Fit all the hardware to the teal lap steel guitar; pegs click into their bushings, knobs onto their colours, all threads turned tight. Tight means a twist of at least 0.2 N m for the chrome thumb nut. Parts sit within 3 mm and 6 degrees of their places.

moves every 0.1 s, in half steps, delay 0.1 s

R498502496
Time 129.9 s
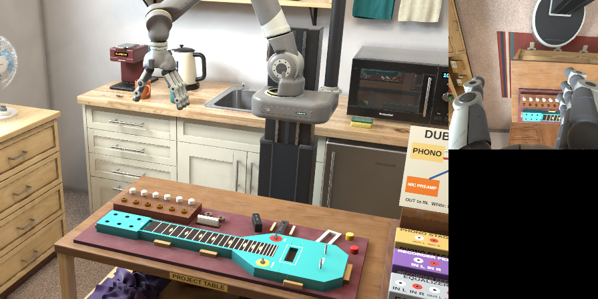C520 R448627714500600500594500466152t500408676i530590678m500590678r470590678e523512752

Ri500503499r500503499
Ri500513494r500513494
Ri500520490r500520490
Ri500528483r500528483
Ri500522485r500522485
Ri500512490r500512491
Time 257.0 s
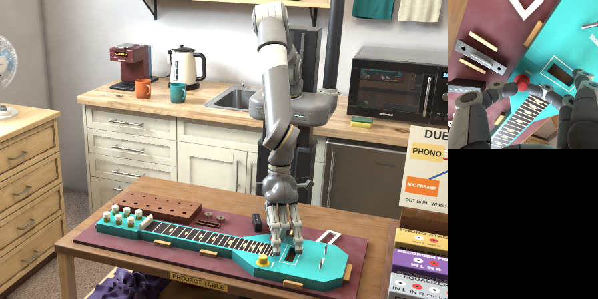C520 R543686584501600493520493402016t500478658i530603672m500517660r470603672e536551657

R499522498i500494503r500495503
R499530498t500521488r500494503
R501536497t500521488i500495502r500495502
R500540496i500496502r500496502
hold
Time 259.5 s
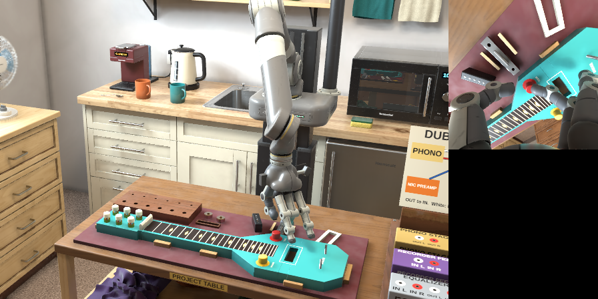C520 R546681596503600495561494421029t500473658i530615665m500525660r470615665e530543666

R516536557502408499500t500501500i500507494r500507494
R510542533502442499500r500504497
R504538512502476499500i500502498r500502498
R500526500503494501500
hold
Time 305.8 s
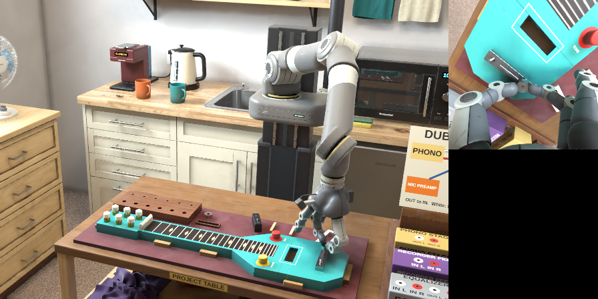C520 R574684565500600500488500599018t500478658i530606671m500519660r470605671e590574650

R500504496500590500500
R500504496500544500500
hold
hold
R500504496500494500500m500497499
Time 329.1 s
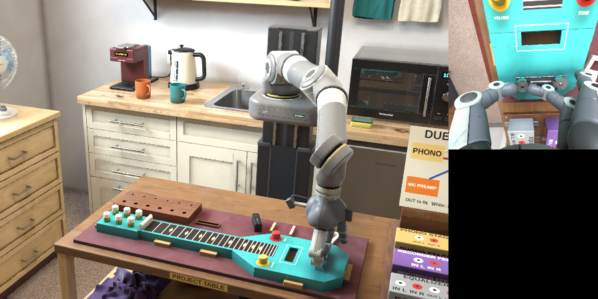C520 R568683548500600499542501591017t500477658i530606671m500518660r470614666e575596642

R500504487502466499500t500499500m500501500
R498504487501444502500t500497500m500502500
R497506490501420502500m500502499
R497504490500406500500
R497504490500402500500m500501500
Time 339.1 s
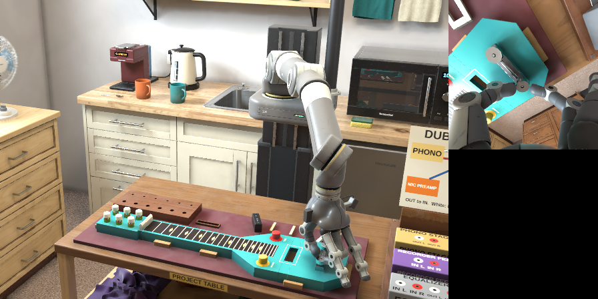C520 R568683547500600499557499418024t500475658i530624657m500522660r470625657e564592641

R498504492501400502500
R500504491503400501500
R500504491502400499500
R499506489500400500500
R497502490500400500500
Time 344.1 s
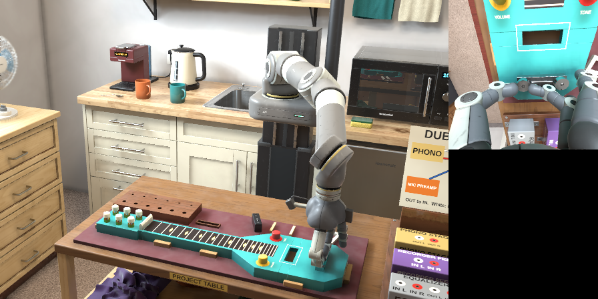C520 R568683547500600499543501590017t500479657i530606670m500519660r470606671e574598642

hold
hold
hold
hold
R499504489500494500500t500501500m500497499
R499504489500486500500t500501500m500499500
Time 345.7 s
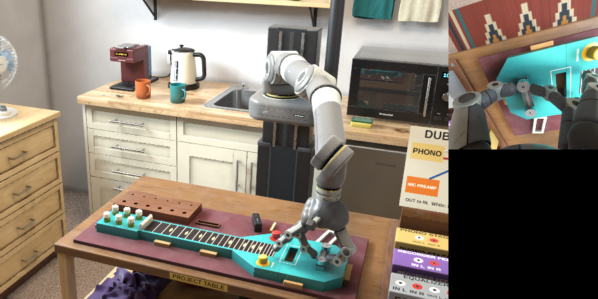C520 R567684547500600500409500542024t500475657i530619662m500522661r470619662e570595641

R500504491500400500500i500506496r500505496
R500504491500400500500r500503497
R499502489500400500500i500501499
R499504489501400502500r500501499
R499504489501400502500r500505496
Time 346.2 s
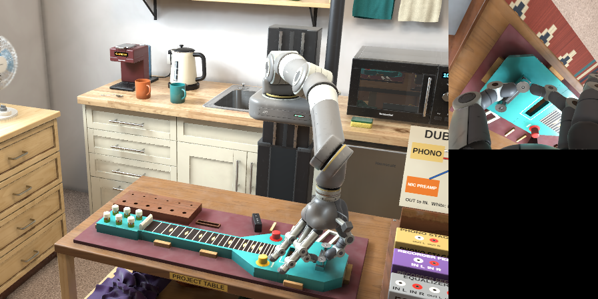C520 R568684547500600499414499450024t500475657i530623658m500522661r470621661e568594641

R500504491500400500500i500502498r500505496
R498502492500400500500r500503497
R498504492500400500500
R501504488501400502500
R500504491501400502500
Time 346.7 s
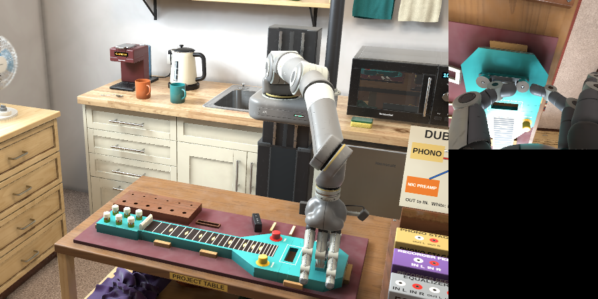C520 R568684547500600499492499400024t500475657i530623659m500522661r470622659e566593641

R500504491502400499500r500503497
R500502491502400499500
R499504489501400502500
R499504489501400502500r500504496
R498504492500400500500
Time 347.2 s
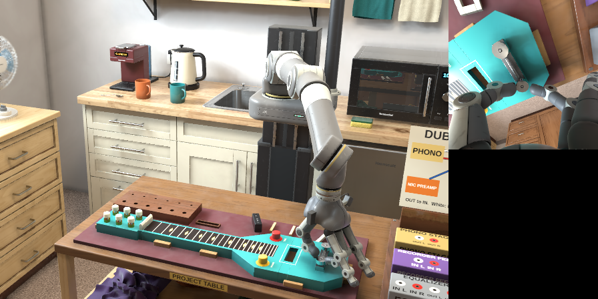C520 R568684547500600499571499430024t500475657i530623659m500522661r470622659e564593641

R498504492500400500500
R500502491500400500500
R500504491501400502500
R499504489501400502500
R499504489500400500500
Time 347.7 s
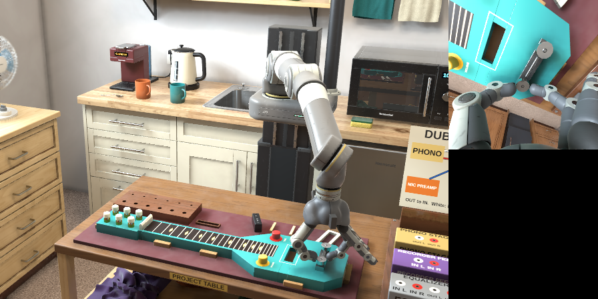C520 R568684547500600500596500528024t500475657i530623659m500522661r470622659e561593641

R500504491500400500500
R500504491501410502500
R497504490501446502500
hold
hold
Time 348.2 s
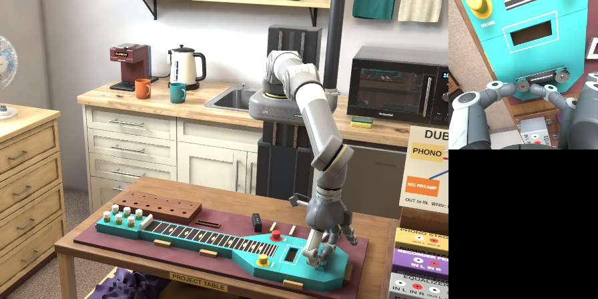C520 R568684547500600500561501579024t500475657i530623659m500522661r470622659e560593641

hold
R500504491500504500500t500505500i500502498m500494499r500503498
R500504491500510500500
R499504489502528499500
R499504489502550499500t500500499m500498499r500501499
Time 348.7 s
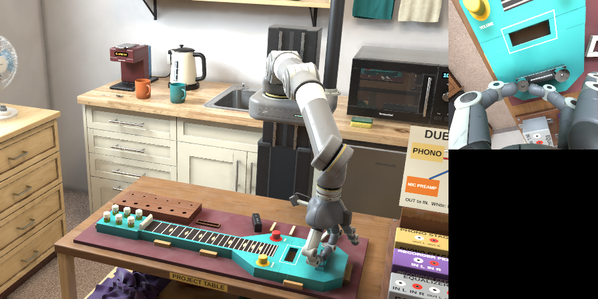C520 R568683547500600500569500572019t500477658i530622660m500520661r470624657e560594640

R499506489500574500500t500501499i500499500m500496498r500496504
R499506489500592500500i500497503r500493506
R499504489499600498500t500502499i500496504r500493506
R499504489499602498500i500497502m500496498r500493505
R499504489502600499500t500503499i500497502r500493505
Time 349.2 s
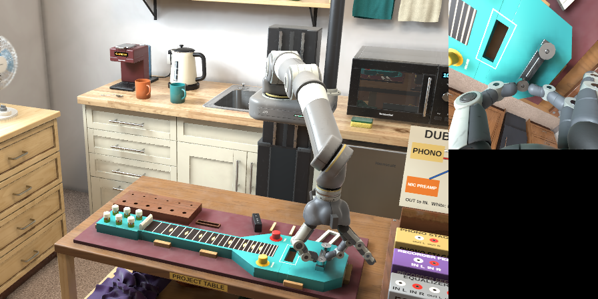C520 R568684547500600499600500495019t500477658i530616664m500519660r470617663e562593641

R500504491502600499500i500498501r500493505
R500504491500602500500i500501499r500493505
R500504491500602500500
R500504491499600498500
R500504491499602498500
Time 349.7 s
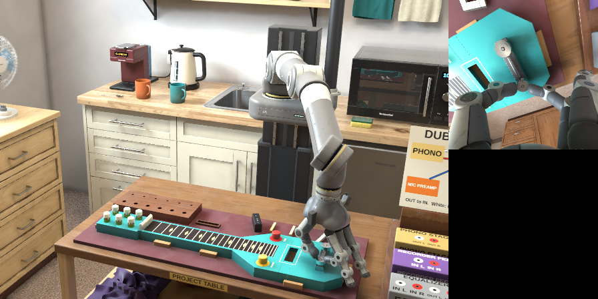C520 R568684547500600499560500420019t500477658i530610669m500519660r470609669e563593641

R500504491502602499500
R499504489502600499500
R499504489500600500500
R499504489500602500500
R499504489499602498500e526460507
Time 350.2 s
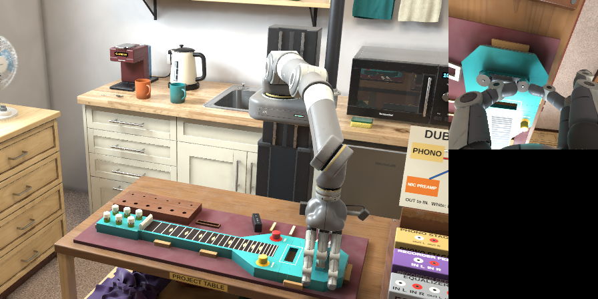C520 R568684547500600499469499405019t500477658i530610669m500519660r470608670e565594641

R499504489499602498500
R498504492500600500500
R498506492500600500500i500504497m500496499r500499500
R498504492500600500500t500502499m500496499
R498504492502600499500r500498501
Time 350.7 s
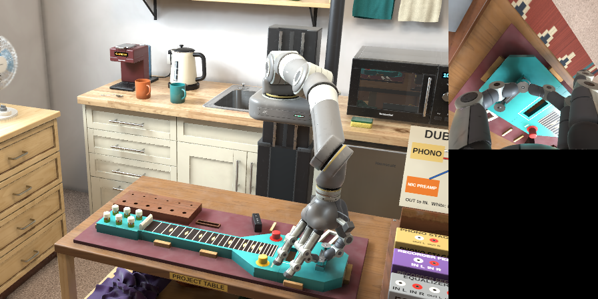C520 R567684547500600499402499482017t500478658i530610669m500519660r470607670e569594641

R500506491502602499500
R500506491500602500500
R500504491500600500500
R500504491500600500500
R502506490500602500500
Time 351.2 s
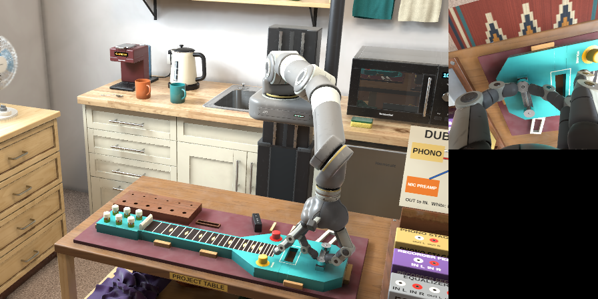C520 R567684547500600500430500571017t500478658i530610669m500519660r470606671e571596641

R502504490500602500500
R502504490499600498500
R502504490499600498500
R502504490500602500500
R501504488500592500500
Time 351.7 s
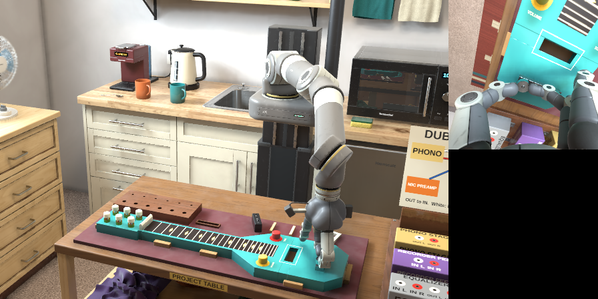C520 R567684547500600499519501598017t500478658i530610669m500519660r470606671e573597641

R501504488500554500500
R501504488
hold
hold
R501504488500496500500i500503498m500497499
R499504489500488500500t500501500i500501499m500499500
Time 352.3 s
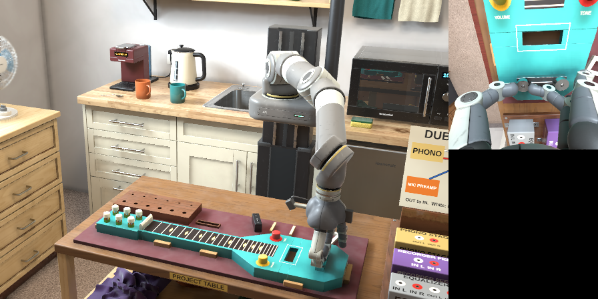C520 R568684547500600499542501591017t500479658i530610669m500519660r470606671e573597641

R499504489500466500500t500499500i500501500m500501500
R499504489500442500500t500497500m500503500
R497504490501420502500i500499501
R497504490501406502500i500499501
R500504491500400500500m500501500
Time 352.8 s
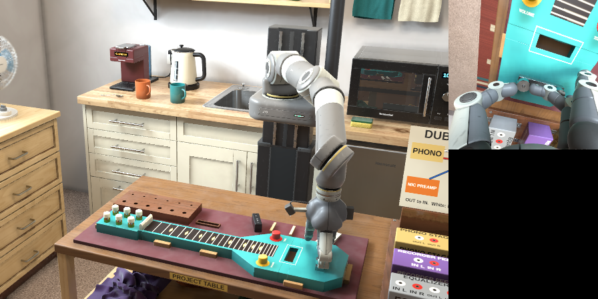C520 R568684547499600499492501600022t500476658i530610669m500522661r470606671e572596641

R500504491500400500500i500506496r500508495
R497504490501400502500i500511492r500513491
R497504490501400502500r500515489
R497504490502400499500i500507494r500511492
R500502491502400499500i500505496r500507494
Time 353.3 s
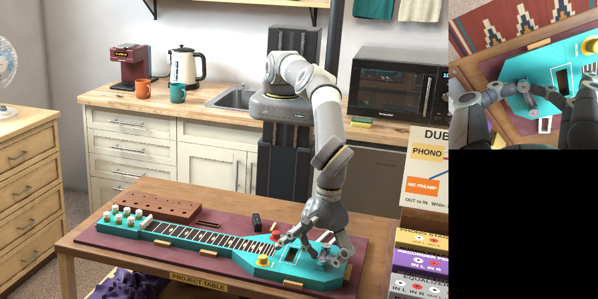C520 R567684547499600499414500551023t500476658i530618663m500522661r470619662e570595641

R500502491500398500500i500505496r500504497
R499502489500398500500r500502498
R499504489501400502500i500505496
R499506489500400500500
R499504489500400500500
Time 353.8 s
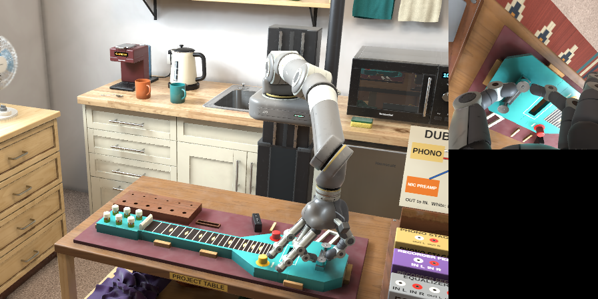C520 R568684547500600499406499467024t500476658i530623659m500522661r470624658e568594641

R498504492500400500500i500502498
R500504491500400500500
R500504491501400502500
R499502489501400502500
R499502489500400500500
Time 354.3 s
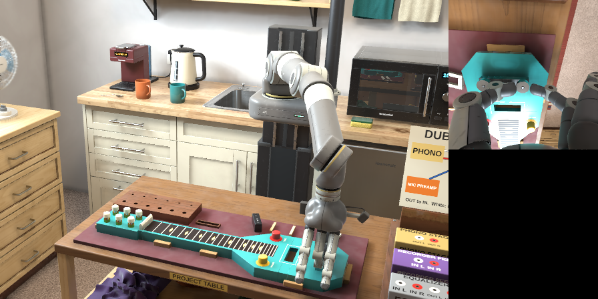C520 R568684547500600499483499401024t500476658i530623659m500522661r470624657e565593641

R500504491500400500500
R500504491501400502500
R500504491501400502500
R499504489500400500500
R497504490500400500500
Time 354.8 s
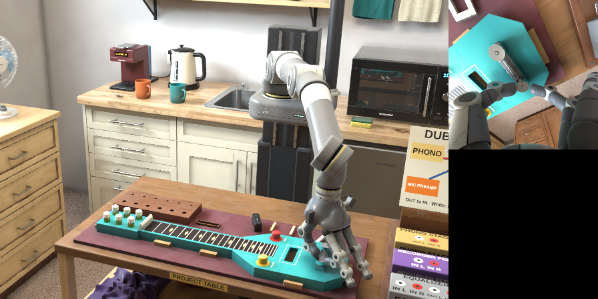C520 R568684547500600499572499430024t500476658i530623659m500522661r470624657e563593641

R500504491501400502500
R500504491501400502500
R500504491501400502500
R498504492500400500500
R500504491500400500500
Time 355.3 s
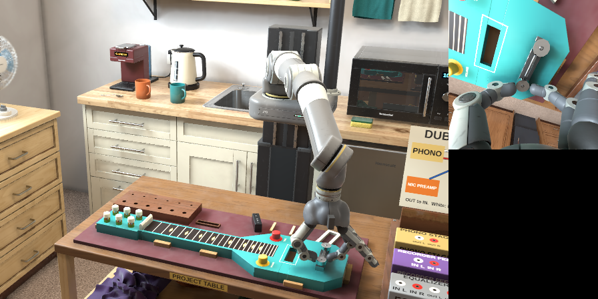C520 R568684547500600499598500520024t500476658i530623659m500522661r470624657e561593641

R499504489501420502500
R499504489503460501500
hold
R497504490500500500500
hold
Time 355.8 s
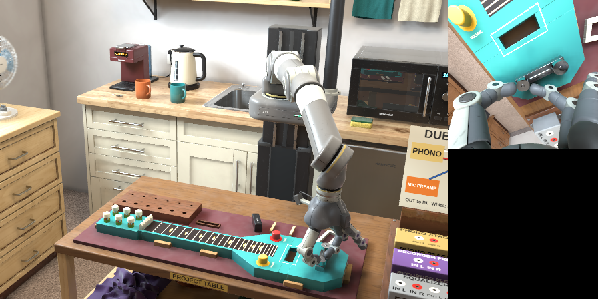C520 R568684547500600500578500562024t500476658i530623659m500522661r470624657e560594640

hold
R500502491500504500500t500505500i500502498m500494499
R500502491500512500500
R499504489500530500500
R499506489502548499500t500502498i500502498m500494497e511468508
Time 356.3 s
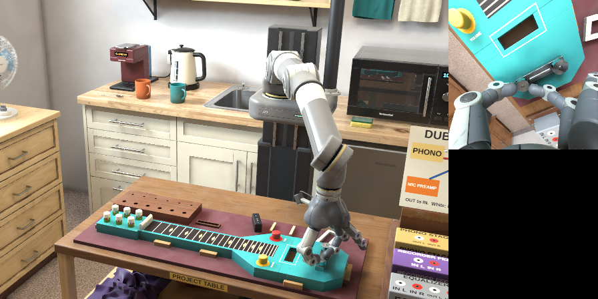C520 R568684547500600499581501559019t500477658i530622659m500520660r470624657e560593641

R500506491502572499500t500510494i500499501m500482490r500495505e517464507
R500504491500590500500t500517489i500496504m500472482r500493506
R499504489500598500500t500520488i500492506m500470479r500493506
R499504489501600497500t500521487i500491507m500468478r500492506
R499504489501600497500i500492506r500492506
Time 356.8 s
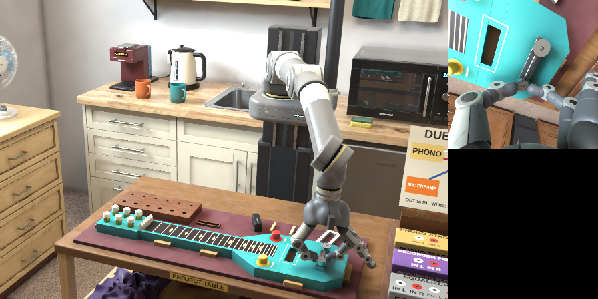C520 R568684547500600499600500491017t500478658i530617663m500518660r470618662e563593641

R500504491500598500500t500521487i500492505r500492506
R500504491500598500500i500494504r500492505
R500504491499600498500i500495503r500492505
R500504491499598498500i500494503r500494504
R502504490502594499500i500495502r500493504
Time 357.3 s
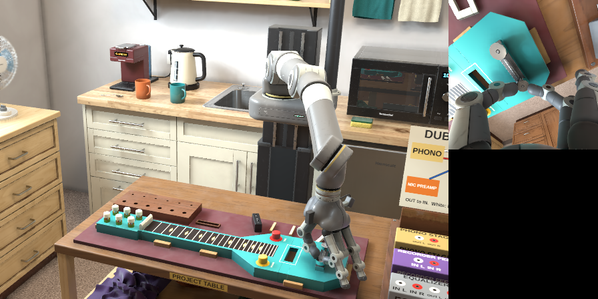C520 R567684547500600499542499409017t500478658i530606671m500518661r470606671e565593641

R502504490502588499500i500496502r500495502
R502504490499576498500i500495503r500498501
R502504490497566499500i500494503r500497501
R502504490500562500500i500496502r500496502
R503504487500560500500
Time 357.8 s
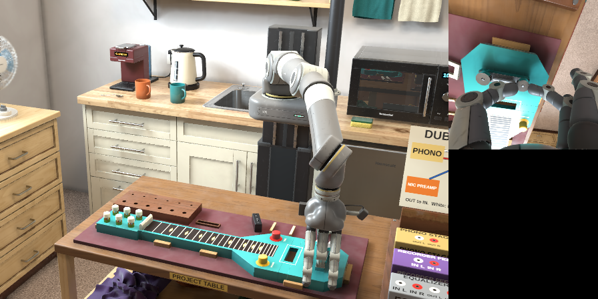C520 R567684547500600499469499405017t500479659i530597675m500518661r470600674e567593641

R503504487500560500500i500498500r500497501
R503504487500562500500
R503504487499562498500
R503504487499560498500
R503504487500560500500
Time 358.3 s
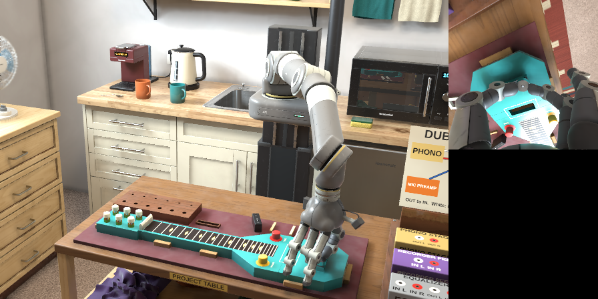C520 R567684547500600499421500439017t500478659i530595676m500518661r470595676e568594641

R503504487500562500500
R503504487500562500500
R503504487500562500500
R503504487500562500500
R502504486500560500500
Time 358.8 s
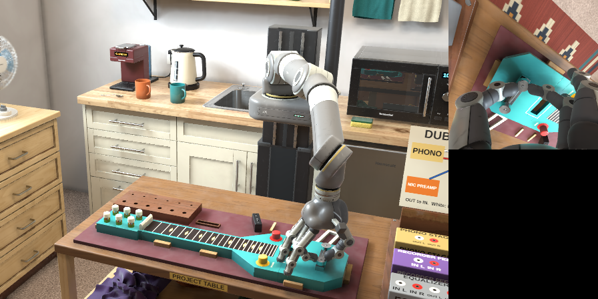C520 R567684548500600500401500488017t500479659i530595676m500518661r470595676e569594641

R502504486500560500500
R500504487498562501500
R500504487498562501500e535468507
R500504487500562500500
R500504487500564500500
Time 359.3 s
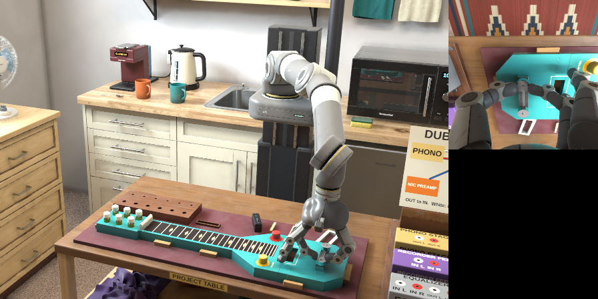C520 R568684548500600499413500550017t500479659i530595676m500519661r470595676e572595641

R500504487500564500500
R500504487500564500500
R500504487500558500500
R500504491500494500500
hold
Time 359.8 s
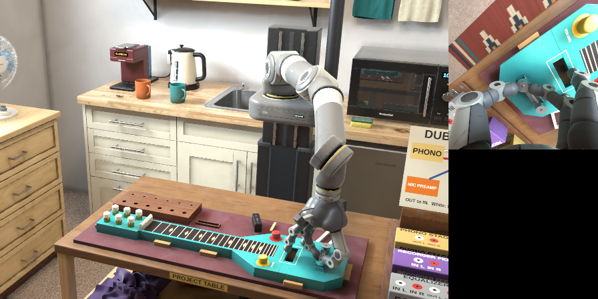C520 R567684547500600499448500585018t500478659i530595676m500519661r470595676e572596641

R500506491
hold
hold
R500506491500508500500
R500506491500516500500
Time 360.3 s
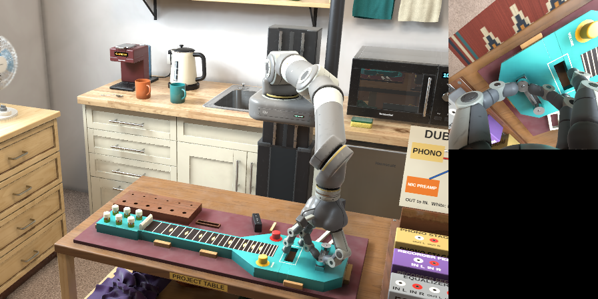C520 R567684547500600499441500581017t500478659i530595676m500519661r470595676e573595641

R500506491502518499500
R500506491502518499500
R498504492500494500500
hold
R500504491
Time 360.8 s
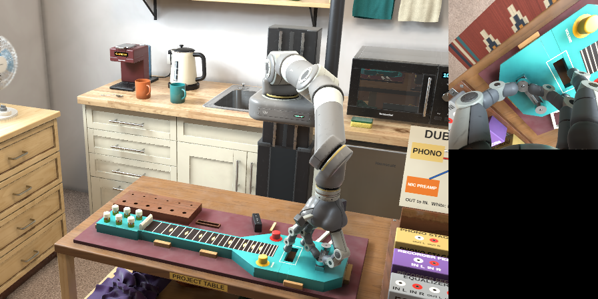C520 R567684547500600499443501582017t500478659i530595676m500519661r470595676e573595641

hold
hold
R500504491500506500500
R500504491500510500500
R500504491500512500500
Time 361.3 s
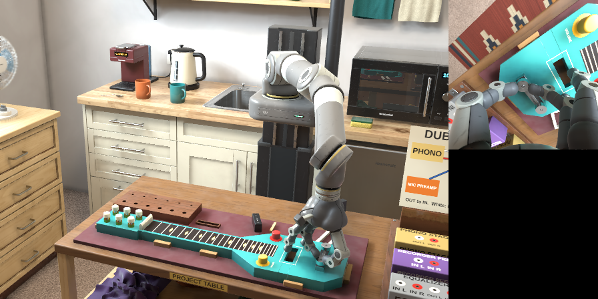C520 R567684547500600499446501584018t500478659i530595676m500519661r470595676e573595642

R500504491500512500500
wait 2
Rt500517489m500474483r500499500
R500502491t500506497m500490496
Rt500499500m500501500r500501500
R500500491t500498500m500502500r500501500
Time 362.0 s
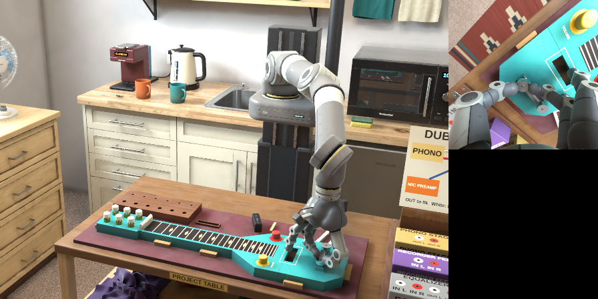C520 R567684548500600499450501586018t500478659i530595676m500519661r470595676e573595642

R500492491t500496500m500504500
R495484496t500495500m500505500
R486482512501500502500t500493499i500514493m500507499r500514492
R476484532503494501500t500496499i500520489m500505499r500519489
R466490558504480503500m500503499r500523486
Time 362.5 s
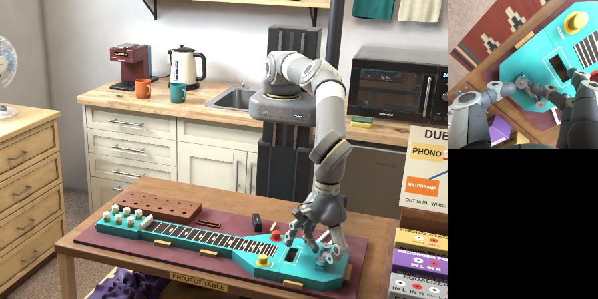C520 R566680550499600499450500587030t500472659i530601673m500525661r470602673e577585644

R456498576506466504500i500515490r500516488
R450502591507452505500i500512491r500510492
R441504600507444505500i500509493r500506495
R441504604508442507500
R441504604507442510500i500502498
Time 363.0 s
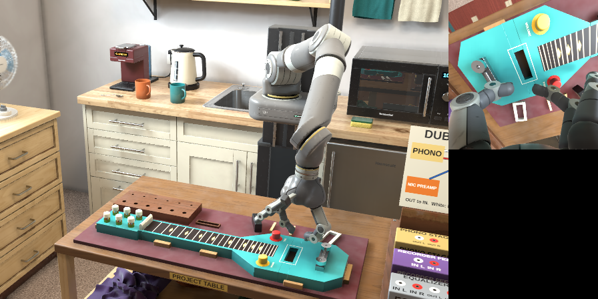C520 R552679574496600502420495560033t500471658i530623659m500527660r470624658e580560653

R439504605507442510500i500501499
R439504605506442508500m500499500
R442504602505446509500
R449508593505450509500
R458520575504464507500
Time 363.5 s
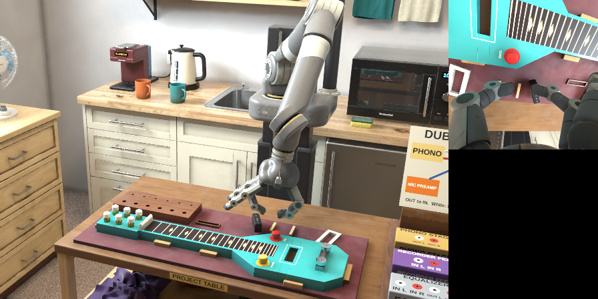C520 R537679603486599500401487509032t500471658i530624657m500526660r470625657e574541664

R466534553502478504500
R481538528501490502500
R491536509
R497522499
R499510498
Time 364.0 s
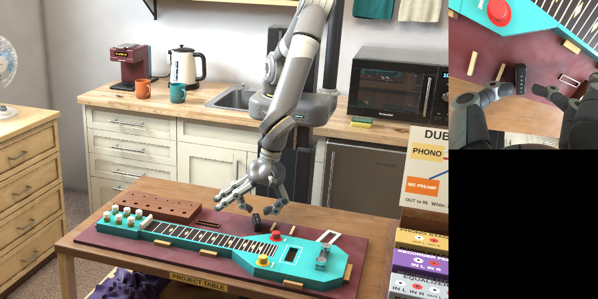C520 R531686614484599499401484494032t500471658i530624657m500526660r470624657e571541663

R499504498
hold
hold
R497526499502498499500t500505500m500495500
R496546502502496499500
